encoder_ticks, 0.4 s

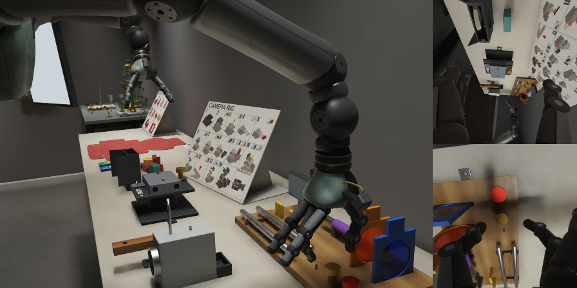R joints 89 44 -122 59 -60 16 -70, 603 -457 71, 0 1 -100, -100 2 0, 62, tips 0 -41 145, 23 102 129, 0 39 146, -23 102 129. L joints -38 107 32 109 -62 35 -54, 452 353 279, -1 -48 -88, 100 0 -1, 126, tips 0 76 145, 23 -74 147, 0 -74 147, -23 -74 147. Torso joints 883. Base. Camera 207 -990 406, 33 92 -21, 94 -35 -5
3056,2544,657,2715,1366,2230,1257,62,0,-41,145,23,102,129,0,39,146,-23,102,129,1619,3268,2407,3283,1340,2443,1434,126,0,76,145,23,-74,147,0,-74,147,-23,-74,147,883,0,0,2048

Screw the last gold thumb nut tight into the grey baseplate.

3018,2509,654,2658,1390,2247,1246,29,0,-23,145,23,102,130,0,21,147,-23,103,129,1619,3268,2407,3283,1339,2443,1434,126,0,76,145,23,-74,147,0,-74,147,-23,-74,147,883,0,0,2048
